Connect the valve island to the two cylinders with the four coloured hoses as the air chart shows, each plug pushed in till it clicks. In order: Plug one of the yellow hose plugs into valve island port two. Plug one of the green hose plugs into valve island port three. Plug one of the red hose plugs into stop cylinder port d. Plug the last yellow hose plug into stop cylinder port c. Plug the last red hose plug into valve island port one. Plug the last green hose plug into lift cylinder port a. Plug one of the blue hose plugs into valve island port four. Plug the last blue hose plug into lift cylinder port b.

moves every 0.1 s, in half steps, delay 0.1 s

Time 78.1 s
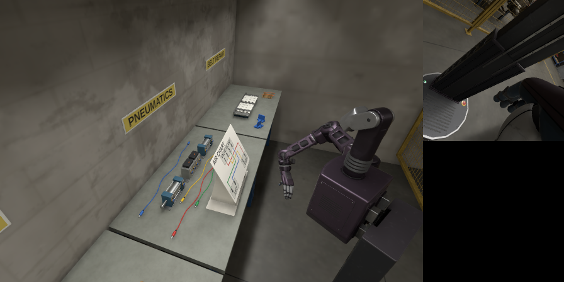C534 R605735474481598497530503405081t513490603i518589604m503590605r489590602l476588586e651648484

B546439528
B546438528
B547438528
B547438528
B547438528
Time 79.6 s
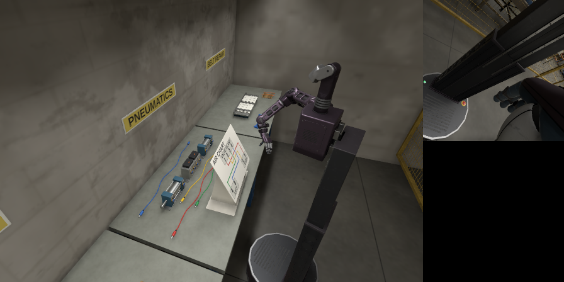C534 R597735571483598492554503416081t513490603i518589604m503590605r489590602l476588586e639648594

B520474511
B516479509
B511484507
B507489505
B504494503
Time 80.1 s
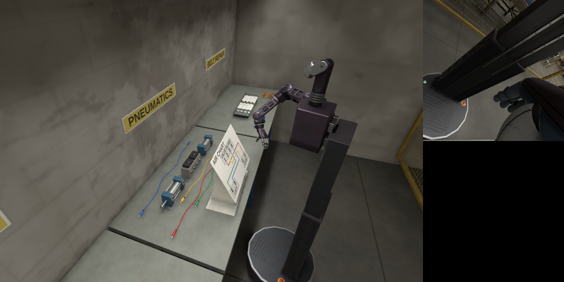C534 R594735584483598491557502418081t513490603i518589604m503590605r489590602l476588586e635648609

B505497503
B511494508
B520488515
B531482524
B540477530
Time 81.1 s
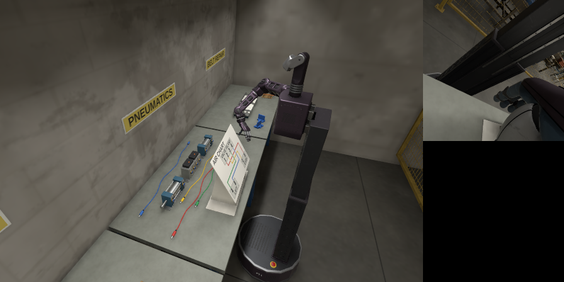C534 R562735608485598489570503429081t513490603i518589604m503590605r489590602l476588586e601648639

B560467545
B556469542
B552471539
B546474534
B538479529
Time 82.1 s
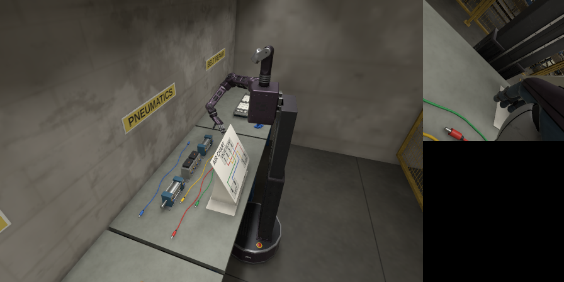C534 R518735630488598486583503445081t513490603i518589604m503590605r489590602l476588586e546648669

hold
hold
hold
hold
hold
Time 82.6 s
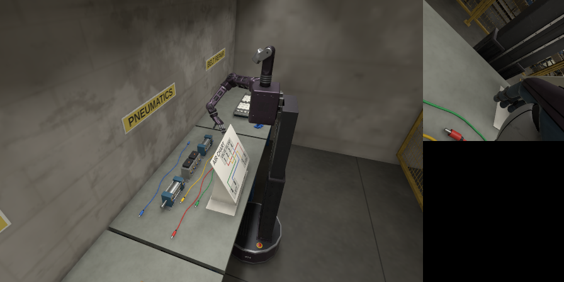C534 R518735630488598486583503445081t513490603i518589604m503590605r489590602l476588586e546648669

hold
hold
Ri501500500r500493501l500499501
Rm501500500r500468497l501483506
Ri502500500m502500500r501447476l505456499
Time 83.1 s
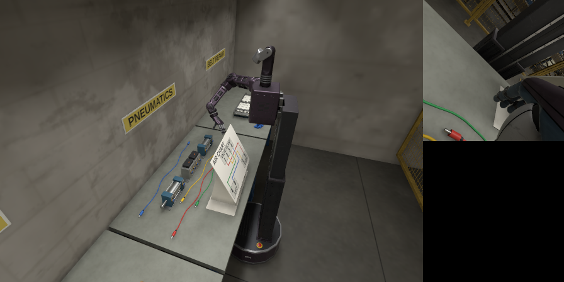C534 R518735630488598486583503445081t513490603i518589604m503590605r489586603l476587586e546648669

Rr502454458l506447476
Rr501476461l504464460
Rr500496478l501488466
Rr500500494l500501485
Rr501500498l501500497
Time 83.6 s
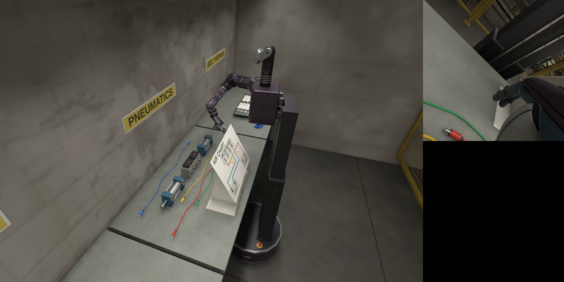C534 R518735630488598486583503445081t513489603i520589604m505590605r491534560l482532553e546648669

R507492503t500511501i500486501m500488500r501500496l501500498
R516478511503498501500t500512501
R527490533507496503500t500513501i500487500m500488500e537496522
R530526561512492504500t500512500i500490500m500488500e540514520
R534556587515492502500t500513500i500488500m500488500e534526514
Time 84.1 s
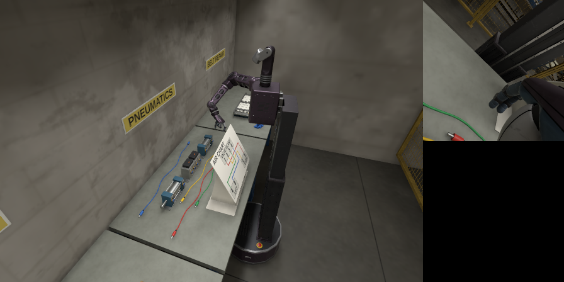C534 R521734634487598488584505446060t513502605i520574605m505577605r492534556l482533550e549646671

R538560601518490499500t500512500i500490500m500488500e524522509
R541560602517488497500t500506500i500498500m500498500e520520506
R540568597512484497500t501520496i499491498m500491497r500500498l500500498e514530501
R537578592512482500500t500501500i500498500m500498500r499500500l500501500e510546494
R534584587513482502500t501517496i499489498m500489498r500500499l500500499e510554489
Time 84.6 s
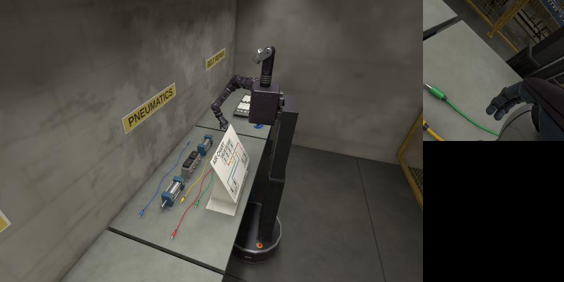C534 R530749657488599498589510456027t513522604i519560605m505562604r492534555l482533549e555652673

R526584571515486502500t499493501i501503501m500501501r500500501l500500501
R517578543513492502500
R506558517508496502500
R502530503i500502500
hold
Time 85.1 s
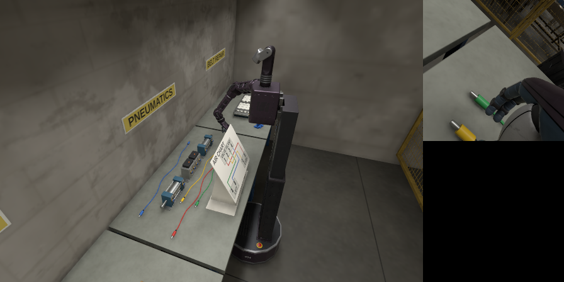C534 R535766670487599505592513464032t512518604i520562605m505562605r492534555l482533550e554665669

hold
hold
R497526499500506500500t501501500
R496552500500510500500t501509499i500496500m500497500r500500499
R496564498t500502500i500498500m500498500r500501500
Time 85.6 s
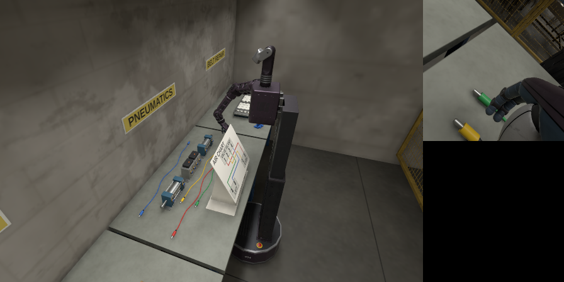C534 R535769670487599505592514462032t512517604i520562605m505562605r492534555l482533550e554666668

R499554498t501511498i500495499m500495499r500500499l500500499
R499538498t500497501i501500500m500499500r500500501l500500501
R501526497i500501500
R501512497l500500501
hold
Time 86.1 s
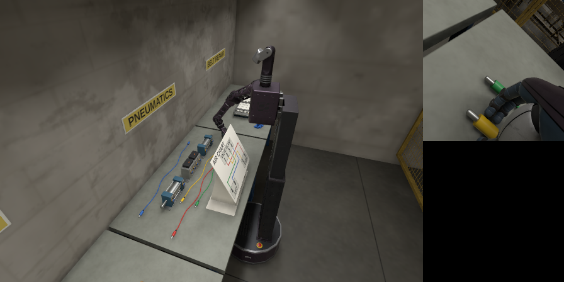C534 R534780670488599506591514460026t513520605i520559605m505559605r492534556l482533551e551679659

R501502497
hold
Ri500501501
Rt500507500i500497501m500496501
hold
R499498498i500496500m500495500
R497492499t500506500i500494500m500494500
R497476499t500505500i500494500m500494500
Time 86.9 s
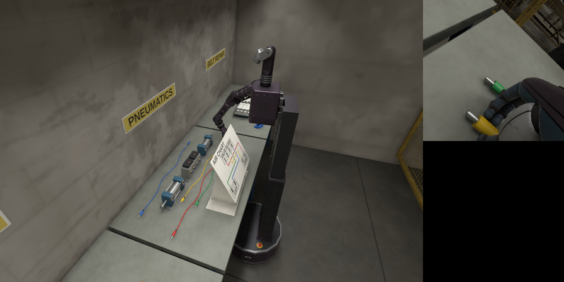C534 R534780670488599506591514460018t513525605i520556606m505555606r492534556l482533551e551679659

R499456498t500505500i500495500m500494500
R502454499t500503499i500498499m500498499
R503472498t501509497i499497499m500496498r500500499l501500499
Rt501515495i499495498m500494497r500500497l501500498
Rt501517494i499493498m499492496
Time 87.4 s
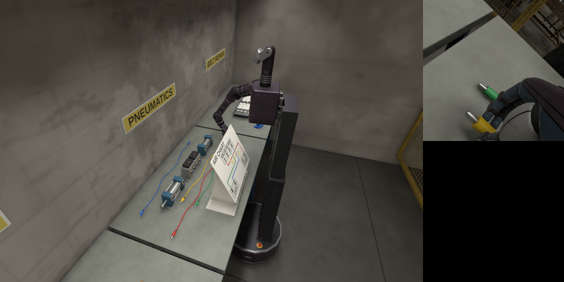C534 R534773671487599506591514460012t513527605i520552605m505551606r492534556l482533550e553672665

Ri499492497l501500498
Rm499491496r500500498l501500498
R501508497i499492497r500500498
R501522497r500500498l500500498
R501534497
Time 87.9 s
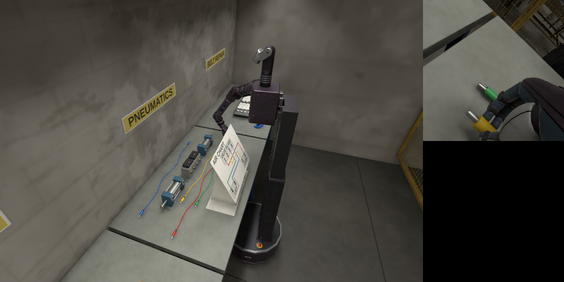C534 R534773670487599506591514460010t513528605i520551605m505551606r492534552l483533547e553672665

R501536497r500500498l500500498
R501524497
hold
R502502499r500501498l500501498
hold
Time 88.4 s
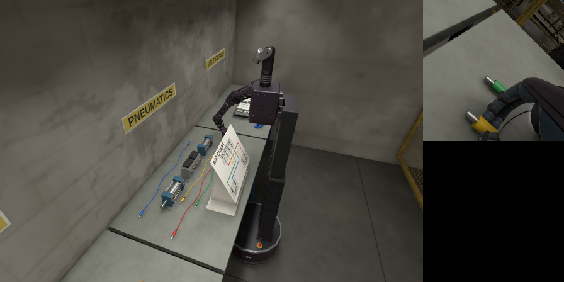C534 R534779670487599506591514460010t513528605i520551605m505551605r492533550l483533545e551679659

hold
Rt501510497i499496499m500495498
Rt500502500i500499500m500499500r500500501l500500501
R501500497t500498500i500502500m500502500
Rt500497500i500504500m500504500
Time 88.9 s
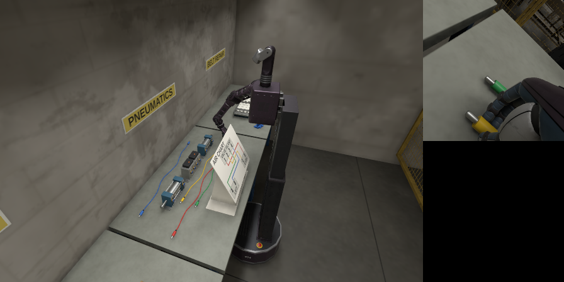C534 R534779670487599506591514460011t512527605i520551605m505551605r492534548l482534543e551679659

Rt500492499i500508500m500508500r500499501
Rt500491499i500508500m500508500r500499502l500499502
Rt500494500i500504500m500505500r500498503l501498503
Rt500498500i500502500r499501504l500499504
R501500497r499501503
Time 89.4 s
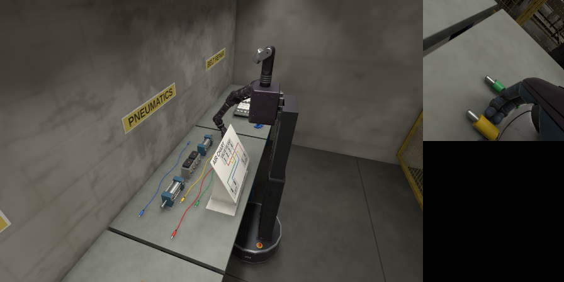C534 R534780670487599506591514460029t512518604i520559605m505559605r492533551l482533546e551679659

R499504498503502498500r500501503l500500502
R499506498
R499506498504500500500l500500501
Rm501500500
Ri500501501m501501501
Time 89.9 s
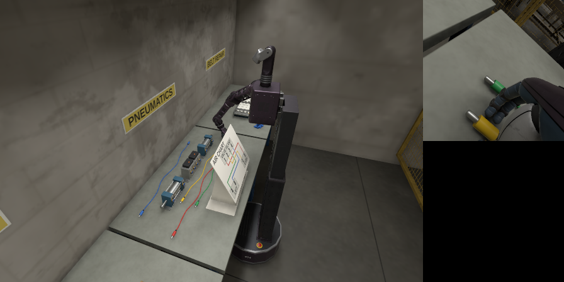C534 R534780670489599507591513460028t512518604i520559605m505559605r492534555l482532549e551680658

hold
Rt500504500i500499501m500498501
Rt500505500i500496500m500496500
Rt500505500i500495500m500495500
Rt500505500i500495500m500495500
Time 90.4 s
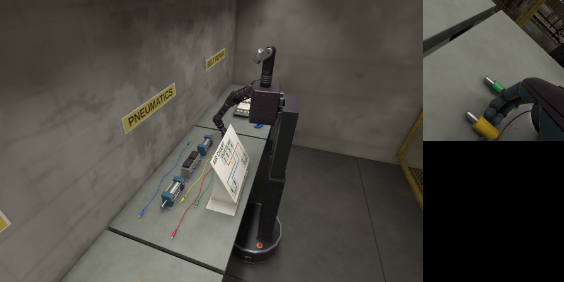C534 R534780670489599508591513460022t512522604i520558605m505556605r492534555l482532550e551679658

R497506499t500504500i500496500m500495500
Rt500504500i500496500m500495500
Rt500504500i500496500m500495500
Rt500499500i500496500m500501500
Rt500502499i500501500m500499500
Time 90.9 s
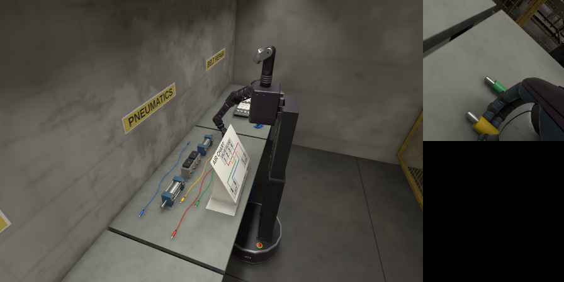C534 R534780670489599508591514460013t512525605i520551605m506550605r492534555l482532550e551679658

Rt501509498i500499500m500497499
Rt502515496i499497499m499494498r500500498l501501498
Rt502517494i499495498m499493497
Rt501516495i499494498r500500497
R499498498i499493498m500492497l500500498
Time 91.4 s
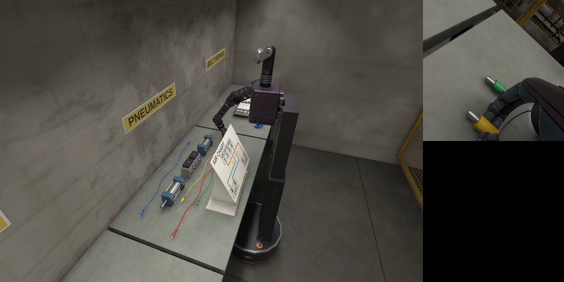C534 R534780670488599508591514460011t513527604i520551605m505550605r492534553l483533548e551679658

R499490498r500500498
R499472498r500500498l500500498
R499454498
R499458498r500500498l500501498
hold
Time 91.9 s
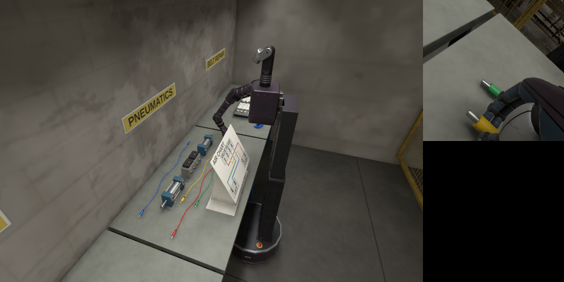C534 R534775670488599508591514460011t513527604i520551605m506550605r492534551l482533546e552675662

R501494497t501515495r500500498l500501498
hold
hold
R504474500500496504500r499501499l500501499
R509450504503490510500
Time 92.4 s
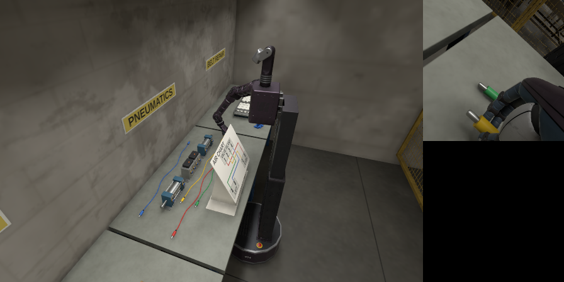C534 R534773670488599508591514461011t513527604i520551605m506550605r492534548l482535543e552672664

R516426507506484522500
R521420508507480531500e583418564
R523418507506478536500r500501499e608430558
R522422510507478538500e616444544
R521424511509478539500
